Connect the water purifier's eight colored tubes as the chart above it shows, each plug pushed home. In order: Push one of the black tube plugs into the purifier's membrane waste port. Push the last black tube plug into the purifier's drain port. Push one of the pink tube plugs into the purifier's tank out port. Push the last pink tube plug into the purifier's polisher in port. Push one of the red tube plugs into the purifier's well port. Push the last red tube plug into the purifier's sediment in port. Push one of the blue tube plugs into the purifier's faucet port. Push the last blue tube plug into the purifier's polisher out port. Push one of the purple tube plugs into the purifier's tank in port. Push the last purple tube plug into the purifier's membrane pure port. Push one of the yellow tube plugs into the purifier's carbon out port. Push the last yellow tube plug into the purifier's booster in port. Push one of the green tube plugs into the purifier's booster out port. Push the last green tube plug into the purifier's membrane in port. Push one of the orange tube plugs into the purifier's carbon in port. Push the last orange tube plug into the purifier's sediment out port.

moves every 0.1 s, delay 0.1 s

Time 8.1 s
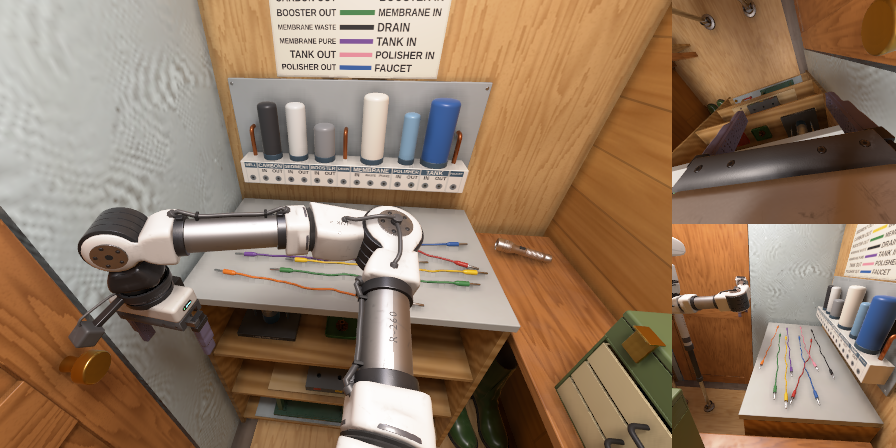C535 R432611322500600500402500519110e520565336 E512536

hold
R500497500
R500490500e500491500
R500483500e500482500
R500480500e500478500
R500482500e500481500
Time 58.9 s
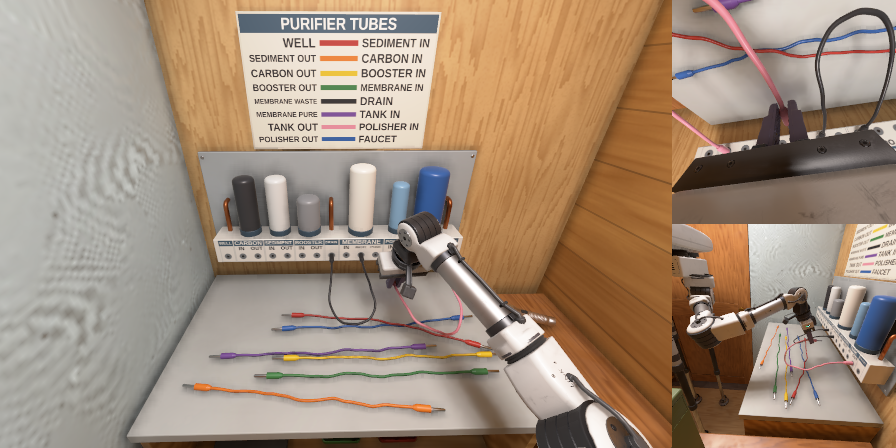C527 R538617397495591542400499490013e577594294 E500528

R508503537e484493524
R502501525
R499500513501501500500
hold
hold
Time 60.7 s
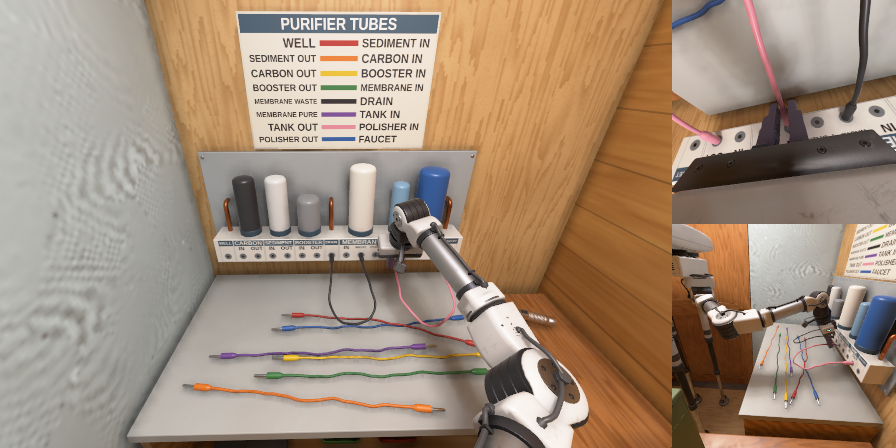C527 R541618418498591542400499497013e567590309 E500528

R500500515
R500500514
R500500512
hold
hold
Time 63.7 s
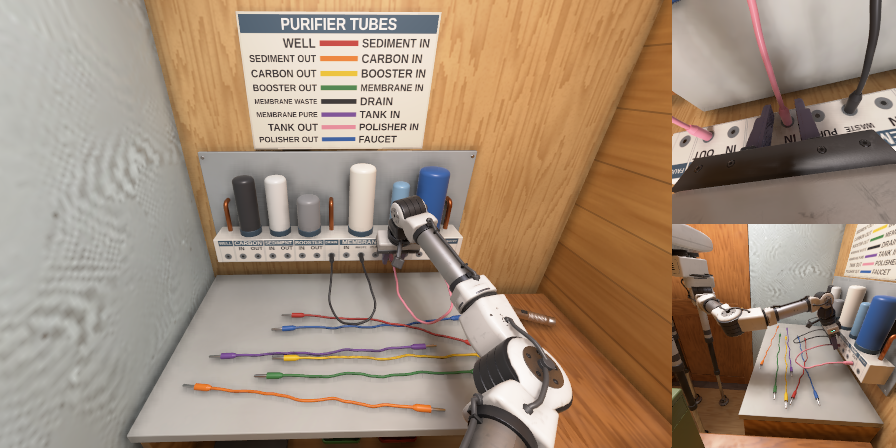C527 R540618422498590543400499498031e564588312 E500528

R500487488
R500484474
R499487458
R486493455498494500504e521506474
R464497464497484500500e510503487
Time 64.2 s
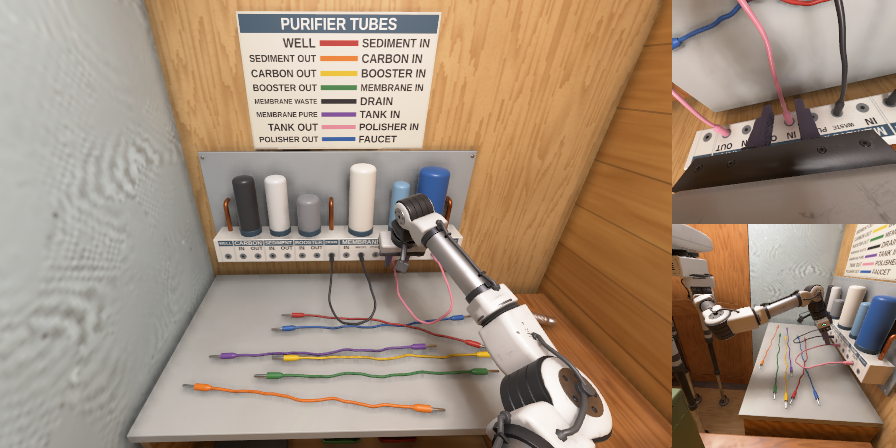C527 R540612409499590544400500497031e570589305 E500528

R446500478496477499500e497499504
R438501489495473499500e486497518
R436501496495470499500e479497525
R437500499496470498500e475497527
R437502499496471498500e472495528
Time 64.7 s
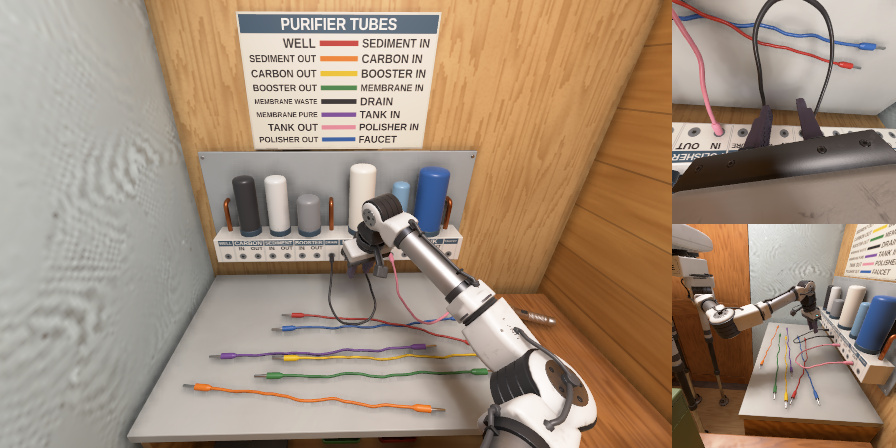C527 R511612400483593533412500453035e568589308 E500528

R437505499496471498500e468496529
R442515500497470497500e468500526
R450530500498470497500
R461542500498472497500
R473547500498475497500
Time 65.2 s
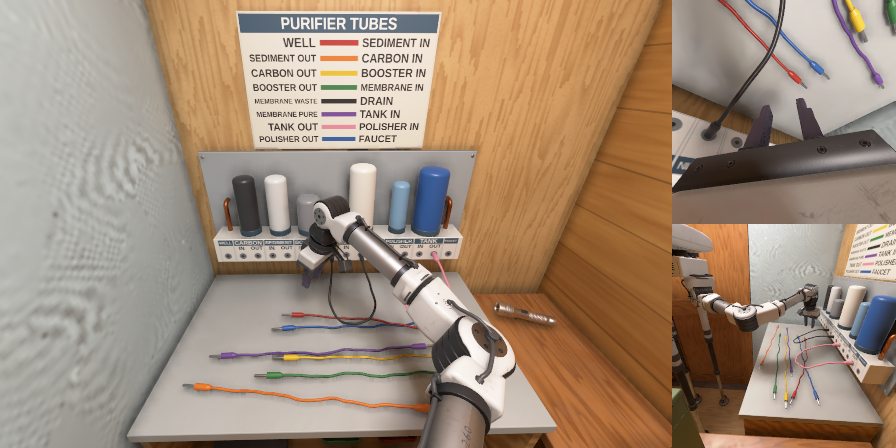C527 R481620400475596515450500413035e552588322 E500528

R484541500499481497500
R491529500500489499500e493510502
R495516500
R498507500500499500500
hold
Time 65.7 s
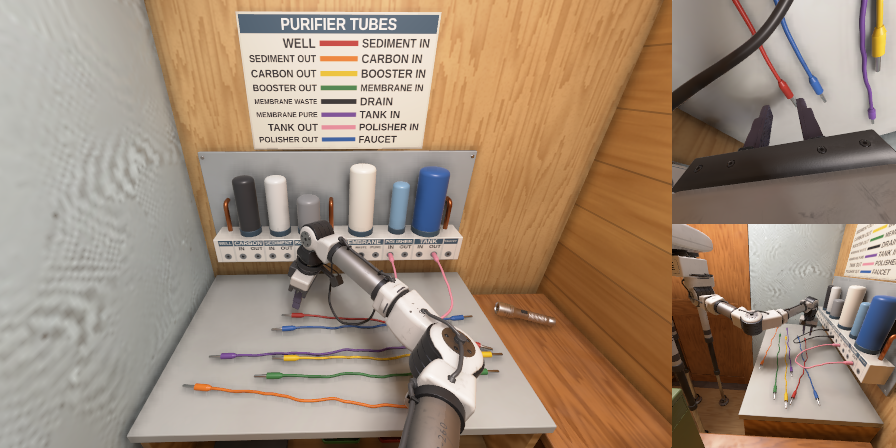C527 R474637400475596507472500404035e544596325 E500528

hold
R500500500
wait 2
R500508499
R499516498
R499524499500499500500
R499526499
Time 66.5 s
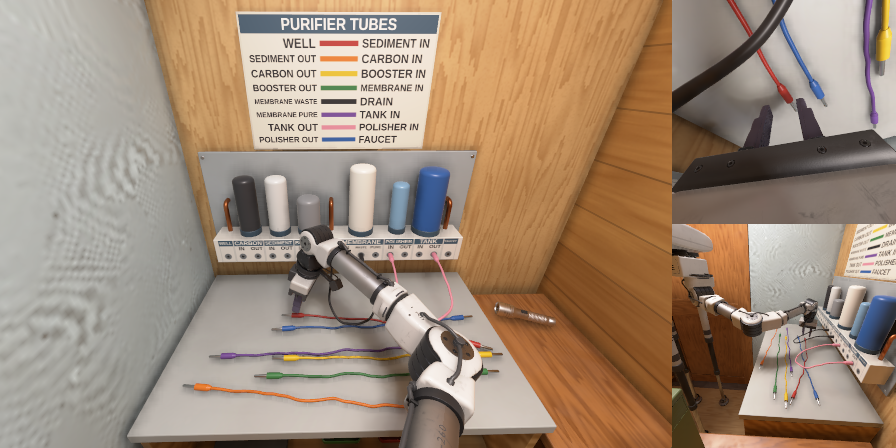C527 R474640399475597507472500404035e544598325 E500528

R499523499
R500516500
R500508500
hold
R500503500500500499466
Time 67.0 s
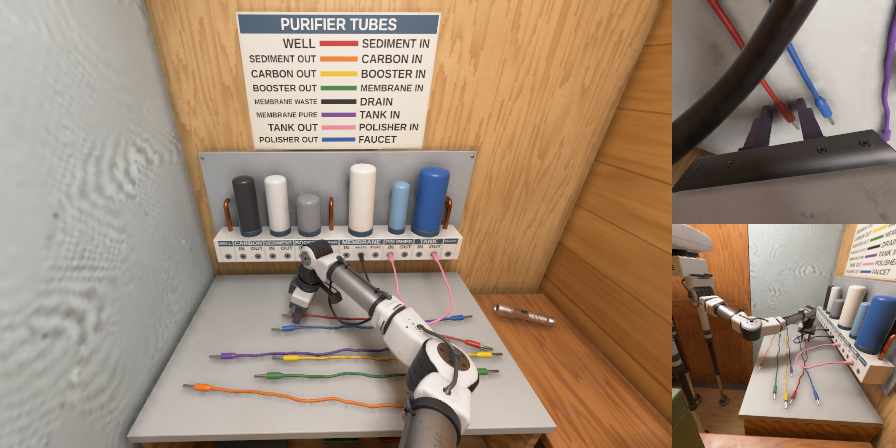C527 R473650399474596507473500404035e543603324 E500528

hold
hold
R500503501501500500500
hold
hold
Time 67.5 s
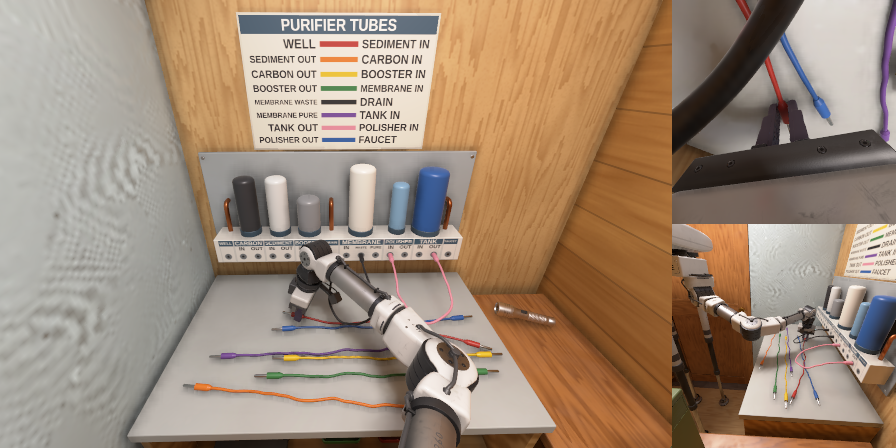C527 R473650399475597507473500404013e543603324 E500528

R501503502
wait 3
R500491502e502492501
R499479502500501500500e501486503
R494465500500506501500e500483504
R486460499501513502500e498483505
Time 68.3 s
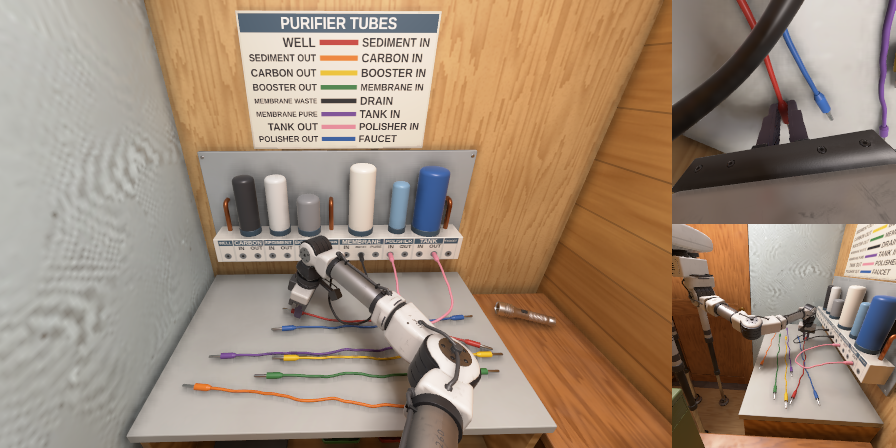C527 R473644399475596507472500404013e544599325 E500528

R475467498501520502500
R465478498501526503500
R460485498502528503500
R459486499502529503500
R459486499502529503500e476488512
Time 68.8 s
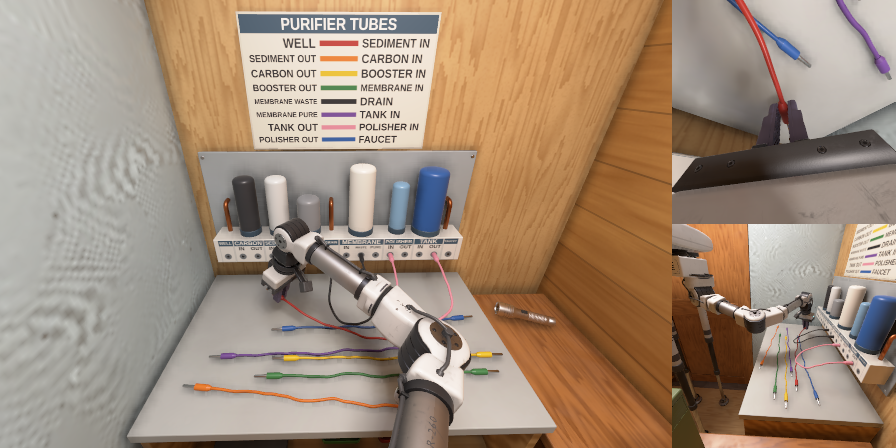C527 R459631398476595519439500421013e539595328 E500528

R459486498503528503500
R459486498503528502500
R459486499503529502500
R459487501503529502500
R461487505503528501500
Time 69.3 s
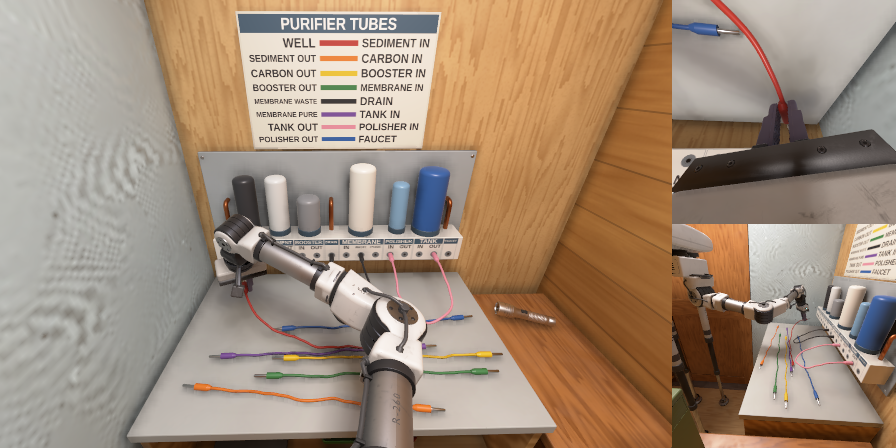C527 R437623397487593534407500463013e522589335 E500528

R465489516503522500500e450484506
R471491525502514500500e453483503
R483495526501507501500
R495499521
R500501513
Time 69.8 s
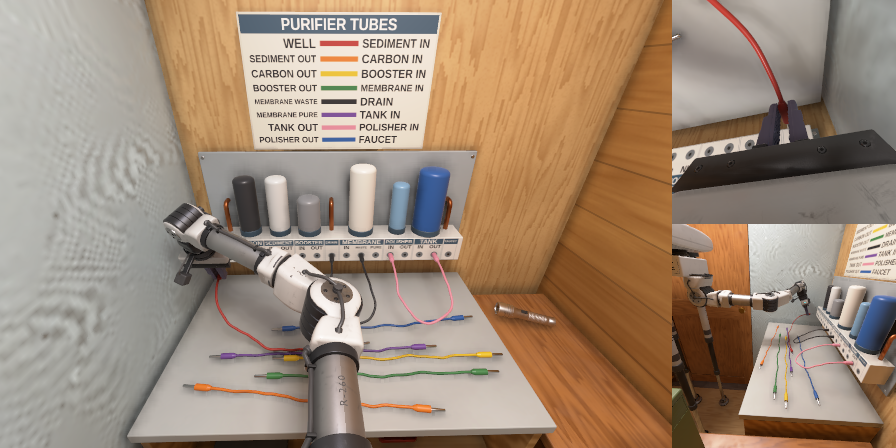C527 R420618406499592539400500497013e498582337 E500528

hold
hold
R501500500
R501500500
hold
